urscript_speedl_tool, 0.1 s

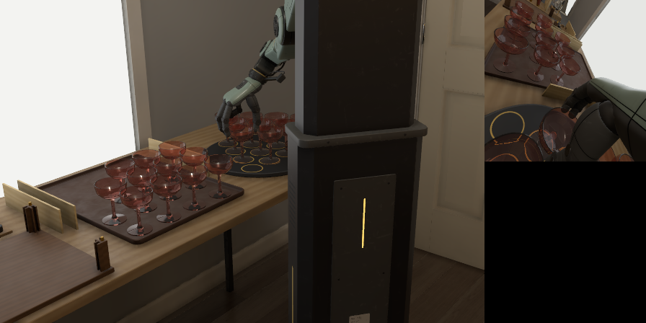R -25 609 1909, 0 100 0, -95 0 -31, 78, tips 19 4 149, 30 102 150, 8 102 150, -13 51 67. Camera 1509, -1 35 94, 100 3 0

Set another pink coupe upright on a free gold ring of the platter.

speedl(in_tool([-0.007, -0.009, -0.010, 0.00, 0.00, 0.00]), a=5)
rq_move(77)
set_thumb([0.000, 0.000, 0.000])
set_index([0.000, 0.000, 0.000])
set_middle([0.000, 0.000, 0.000])
set_ring([0.000, 0.000, 0.000])
